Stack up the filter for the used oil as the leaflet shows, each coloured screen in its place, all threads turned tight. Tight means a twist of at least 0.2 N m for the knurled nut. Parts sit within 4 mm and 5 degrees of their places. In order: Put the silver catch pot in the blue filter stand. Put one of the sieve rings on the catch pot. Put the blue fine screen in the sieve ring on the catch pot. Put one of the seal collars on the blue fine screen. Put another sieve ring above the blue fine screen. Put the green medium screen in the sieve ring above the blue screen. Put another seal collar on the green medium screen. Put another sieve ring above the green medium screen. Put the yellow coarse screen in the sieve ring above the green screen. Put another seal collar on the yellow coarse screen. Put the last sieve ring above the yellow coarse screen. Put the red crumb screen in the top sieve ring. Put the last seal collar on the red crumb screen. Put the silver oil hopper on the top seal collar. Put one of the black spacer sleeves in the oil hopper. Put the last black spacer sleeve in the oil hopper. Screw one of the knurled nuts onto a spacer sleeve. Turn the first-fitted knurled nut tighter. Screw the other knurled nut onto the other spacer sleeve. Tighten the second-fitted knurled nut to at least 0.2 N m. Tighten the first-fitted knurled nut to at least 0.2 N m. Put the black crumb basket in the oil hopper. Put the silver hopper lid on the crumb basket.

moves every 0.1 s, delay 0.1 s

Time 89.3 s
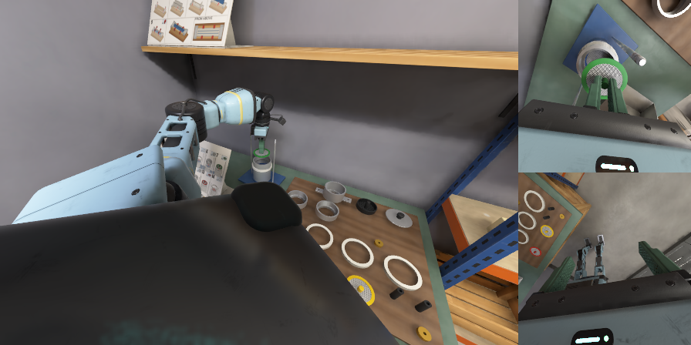C538 R614532212500600500544500410110e589505146 L500606424500600499486499401013e449547365 E564538

L501520505
L500511500
hold
hold
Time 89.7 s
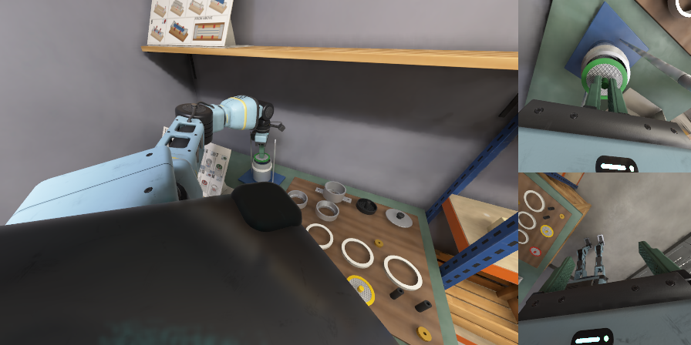C538 R614532212500600500544500410110e589506146 L501613426500600500486500401013e454549366 E564538

hold
L500501500
L501503499
L501505499
L501506499
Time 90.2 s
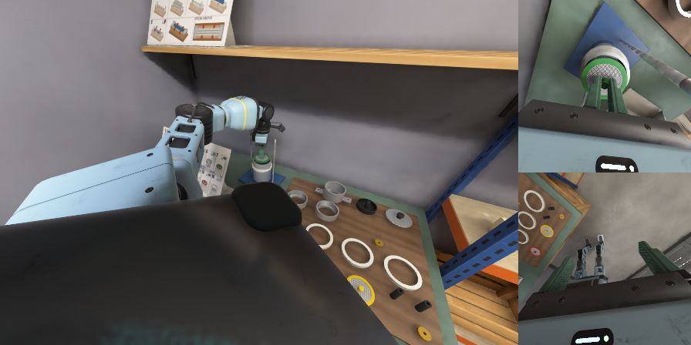C538 R614532212500600500544500410110e589506146 L501614426500600500486500401013e454549366 E564538

L501506500
L500505500
L499505500
L500506499
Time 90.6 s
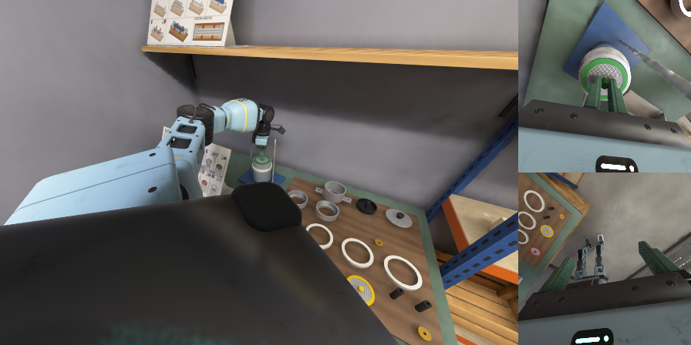C538 R614532212500600500544500410110e589506146 L501616426500600500486500401013e454549366 E564538

L500506500
L500505500
L500505500
L500506500
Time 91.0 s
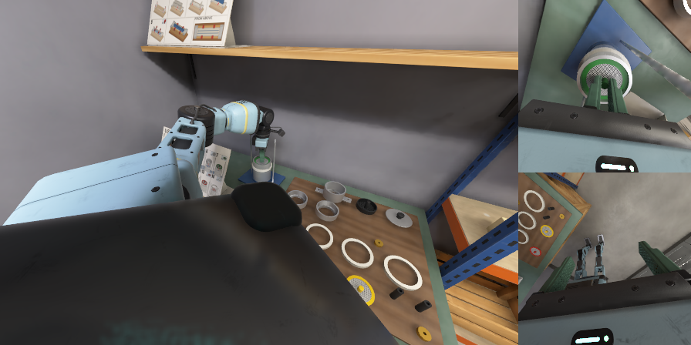C538 R614532212500600500544500410110e589506146 L501619426500600500486500401013e455550366 E564538

L500506500
L500505500
L500504500
L500503500
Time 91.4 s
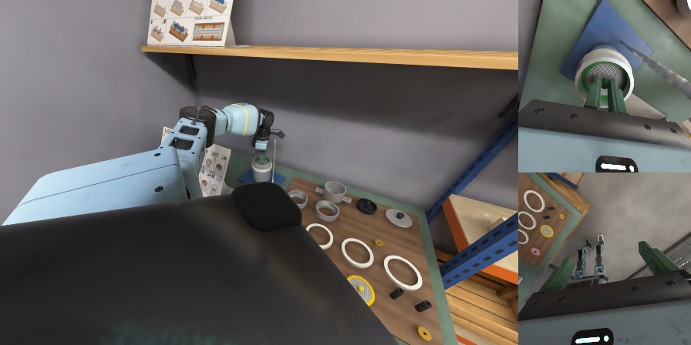C538 R614532212500600500544500410110e589506146 L501621426500600500486500401013e455551366 E564538

L500502500
hold
hold
L500500500
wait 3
L500500500500500500518
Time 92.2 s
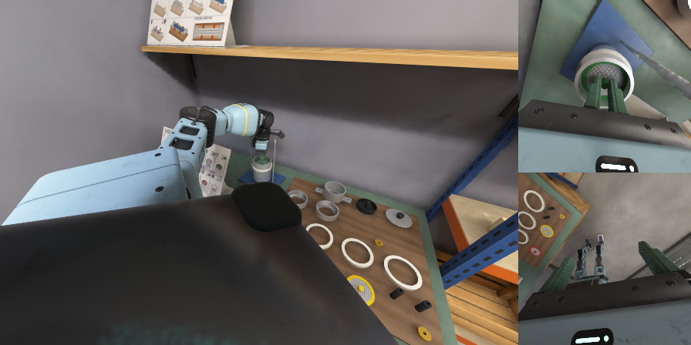C538 R614532212500600500544500410110e589506146 L501621426500600500486500401013e455551366 E564538

hold
hold
hold
L500497500
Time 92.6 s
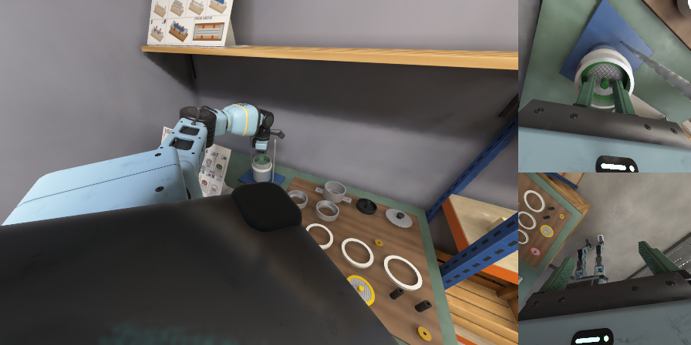C538 R614532212500600500544500410110e589506146 L501621426500600500486500401031e455551366 E564538

L500487500
L500475499
L500461497
L499457489
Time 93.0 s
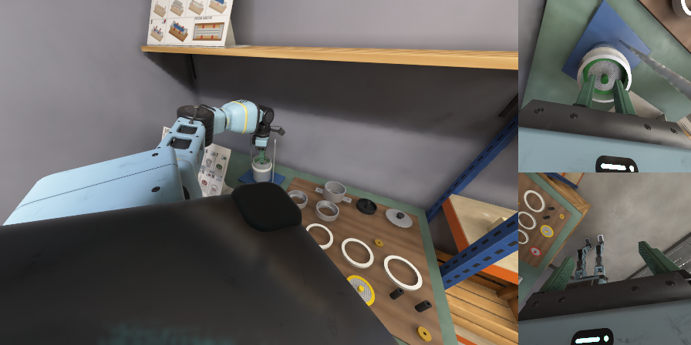C538 R614532212500600500544500410110e589505146 L501616425500600500486500401031e454550366 E564538

L497468473
L495482460
L495493455
L497500459500500500540
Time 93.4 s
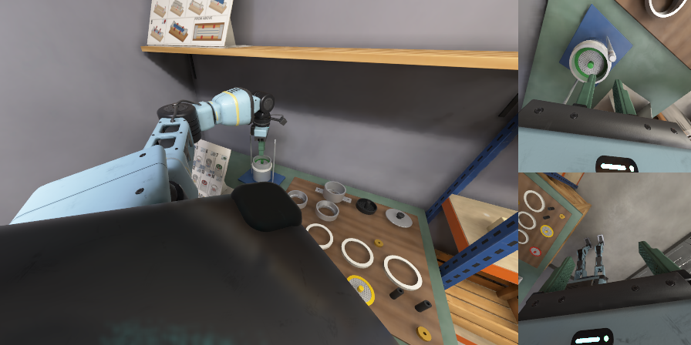C538 R614532212500600500544500410110e589506146 L500601415500600500486500401031e443548363 E564538

L499504471499499500540
L503507482499499500540
L508509483499499500540
L515509478499499500540
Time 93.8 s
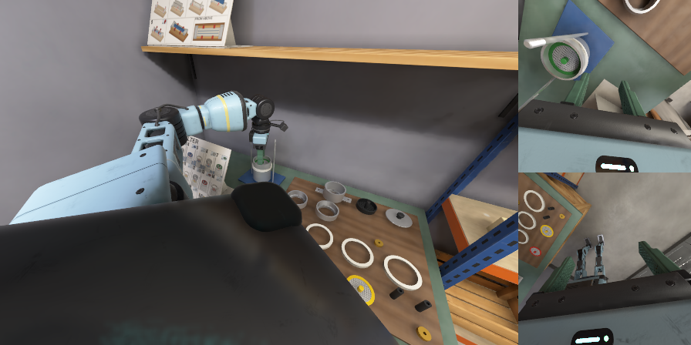C537 R614532212500600500544500410110e589506146 L500602403500600501487501401052e435549361 E564538

L525510470499499500537
L533511463499498500500
L535511462500497500500
L535511462
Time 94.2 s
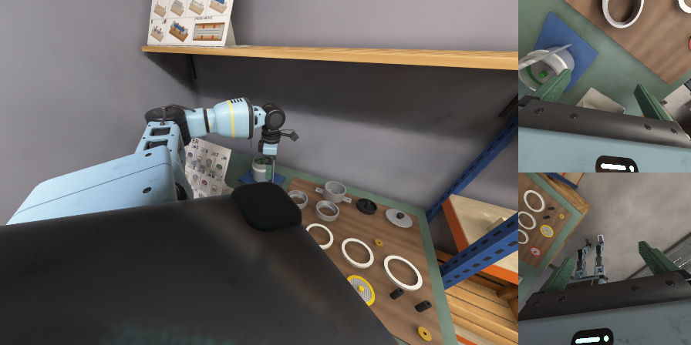C538 R614532212500600500544500410110e589505146 L511607389500600500489500401110e439549362 E564538

L535511462499498500500e525496507
L535511462499497499500e530494507
L535511462
L534512462499498500500
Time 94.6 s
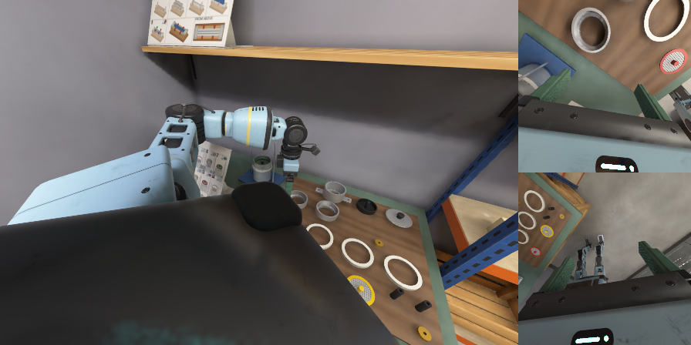C538 R614532212500600500544500410110e589505146 L527612373500600500493500400110e451548365 E564538

L535510463499497500500
L535512462500498500500
L535512462500498500500
L532514465
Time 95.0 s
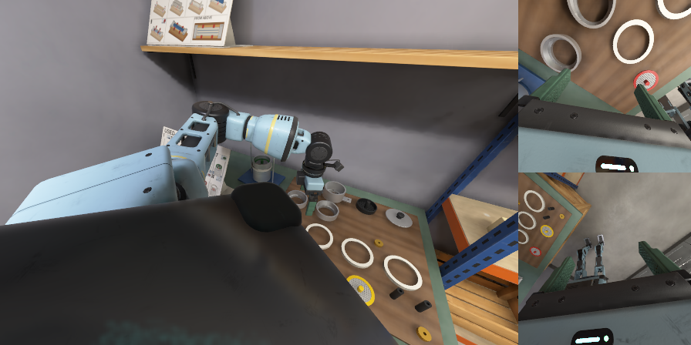C538 R614532212500600500544500410110e589505146 L542617356500600500497500400110e467548366 E564538

L526521472500498500500e535504495
L517525481e526506495
L508521492e511507498
L501516498e503506500
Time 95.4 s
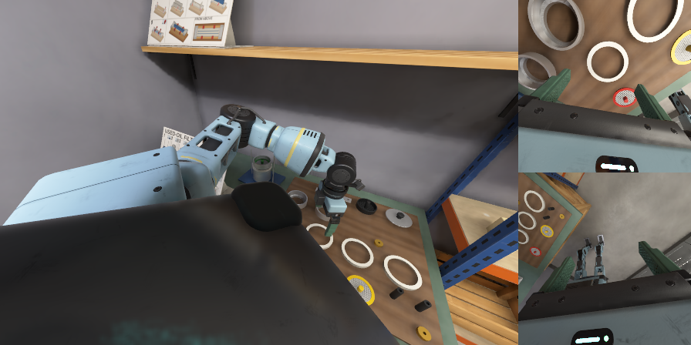C537 R614532212500600500544500410110e589505146 L554626344500600501500501400110e483550365 E564538

hold
hold
L500500500
hold
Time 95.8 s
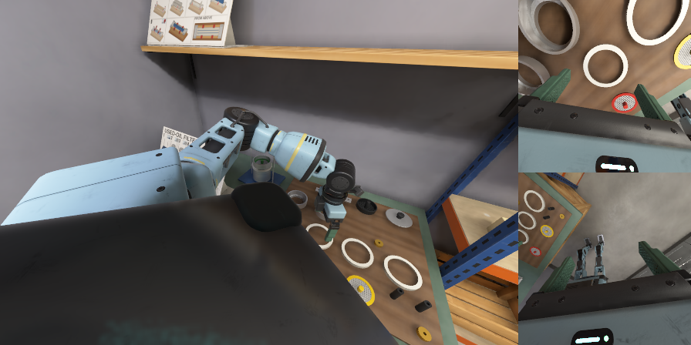C538 R614532212500600500544500410110e589505145 L554629343500600500499500400110e484551365 E564538

hold
L500510500
L500521499499500500500
L500532498
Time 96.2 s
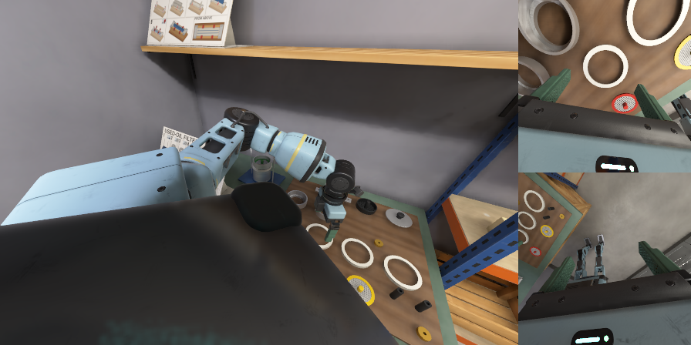C538 R614532212500600500544500410110e589505146 L554631343500600501499501400110e485552365 E564538

L500536499
L500529500500500499500
L500518500
L500508499
